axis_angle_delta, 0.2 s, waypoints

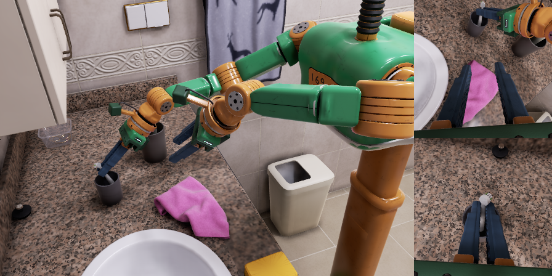R 633 -174 100, 75 6 -66, 6 -100 -3, 7. L 468 -18 222, 42 -57 -70, -44 -81 39, 34. Camera 580 569 642, -24 -80 -56, -95 32 -5

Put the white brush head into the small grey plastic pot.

right position: -0.1 0.1 -2.5; rotation: -0.78 -0.10 -0.62 0.8; gripper: 0.0
left position: 0.0 0.0 0.0; rotation: -0.58 -0.80 0.17 0.1
